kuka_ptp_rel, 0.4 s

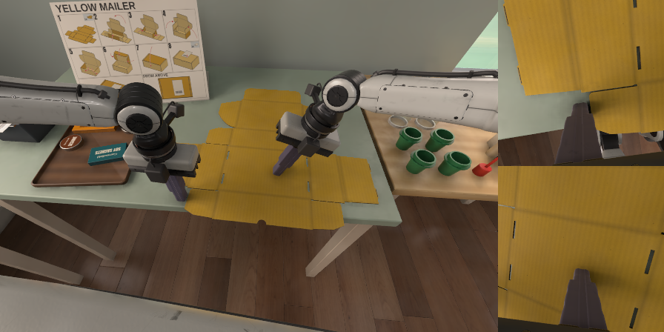R joints 91 23 -107 85 105 -56 52, 495 -14 16, -1 35 -94, 7 -94 -35, 0. L joints 94 51 -110 119 84 -74 70, 385 216 12, 0 1 -100, 4 -100 -1, 0. Torso joints 301. Base. Head 8 53. Camera 142 11 483, 60 9 -79, 15 -99 0

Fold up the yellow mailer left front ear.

R: PTP_REL {A1 0.06, A2 0.05, A3 -0.01, A4 0.12, A5 -0.03, A6 0.01, A7 0.08}
R: GRIP(0.6)
L: PTP_REL {A1 0.00, A2 1.67, A3 1.44, A4 0.39, A5 1.82, A6 1.33, A7 -1.73}
L: GRIP(0.6)
